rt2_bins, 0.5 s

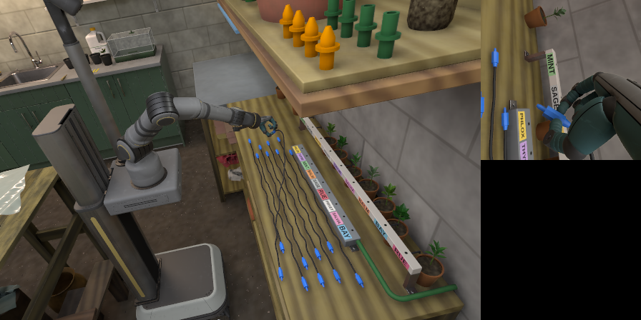R 608 77 137, 48 -17 -86, 70 66 26, 2, tips 15 28 90, 16 49 92, 5 37 53. Base. Camera 379 -966 814, 5 80 -60, 98 -16 -13

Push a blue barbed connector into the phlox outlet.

0 173 126 129 73 96 166 255 128 130 127 128 126 127 128 129 127 128 128 128
